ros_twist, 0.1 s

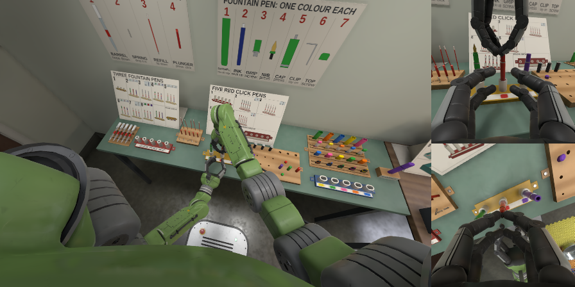R 507 78 117, 0 0 -100, -38 -92 0, 2, tips 19 -10 147, 18 8 147, -18 6 146, -18 -6 146. L 457 81 64, 99 -15 -2, -15 -99 0, 25, tips 18 20 147, 18 -21 146, -18 -20 146, -18 21 147. Base. Camera 99 16 840, 51 11 -86, 22 -98 0

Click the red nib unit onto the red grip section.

right_twist: {linear: {x: -0.001, y: 0.004, z: 0.007}, angular: {x: 0.02, y: -0.08, z: 0.09}}
right_gripper: {position: 0.001}
right_thumb: {thumb_x: 0.000, thumb_y: -0.031, thumb_z: 0.010}
right_index: {index_x: 0.000, index_y: 0.040, index_z: 0.010}
right_middle: {middle_x: 0.000, middle_y: 0.030, middle_z: 0.010}
right_ring: {ring_x: 0.000, ring_y: -0.030, ring_z: 0.010}
left_twist: {linear: {x: 0.000, y: 0.000, z: 0.000}, angular: {x: 0.00, y: 0.00, z: 0.00}}
left_gripper: {position: 0.025}
left_thumb: {thumb_x: 0.000, thumb_y: 0.000, thumb_z: 0.000}
left_index: {index_x: 0.000, index_y: 0.000, index_z: 0.000}
left_middle: {middle_x: 0.000, middle_y: 0.000, middle_z: 0.000}
left_ring: {ring_x: 0.000, ring_y: 0.000, ring_z: 0.000}
cmd_vel: {linear: {x: 0.000, y: 0.000}, angular: {z: 0.00}}
